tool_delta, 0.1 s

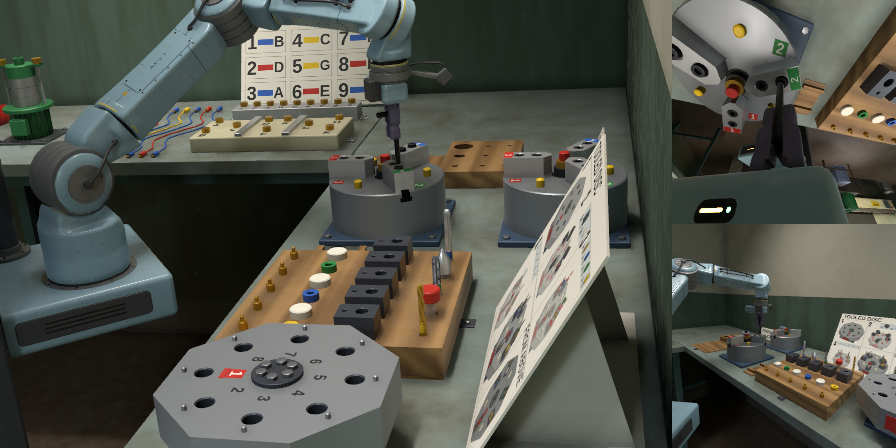R 60 427 1594, 0 100 0, 27 0 -96, 7. Base. Camera 622, -3 35 94, 100 9 0

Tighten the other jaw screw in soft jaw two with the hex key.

R502501499500500445493 B500500500
